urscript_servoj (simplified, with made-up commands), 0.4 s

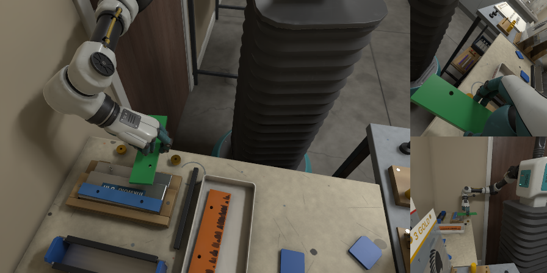R joints 3 57 90 94 -88 -83, 350 -434 77, 0 0 -100, 11 99 0, 48, tips 15 15 124, 24 77 125, 7 78 124, -10 42 56, -22 42 51. Torso joints 446. Base. Camera 694 -290 610, -57 -1 -82, 1 100 -2
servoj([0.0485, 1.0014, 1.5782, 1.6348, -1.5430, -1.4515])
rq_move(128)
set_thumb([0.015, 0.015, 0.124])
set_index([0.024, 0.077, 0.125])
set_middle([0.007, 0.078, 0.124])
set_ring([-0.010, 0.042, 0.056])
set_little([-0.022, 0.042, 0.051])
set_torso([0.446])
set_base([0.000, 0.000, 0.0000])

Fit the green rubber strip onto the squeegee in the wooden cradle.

servoj([0.0501, 1.0004, 1.5787, 1.6326, -1.5454, -1.4497])
rq_move(167)
set_thumb([0.017, 0.036, 0.120])
set_index([0.023, 0.063, 0.123])
set_middle([0.006, 0.070, 0.122])
set_ring([-0.011, 0.042, 0.056])
set_base([-0.002, -0.002, -0.0413])
